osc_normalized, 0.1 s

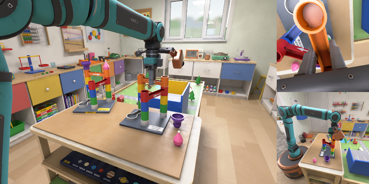R 735 186 958, 0 0 -100, 91 41 0, 24. Camera 221 -291 1151, 63 71 -33, 75 -67 -2

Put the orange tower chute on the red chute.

[0.000, 0.000, 0.000, 0.000, 0.000, 0.000, 0.16]
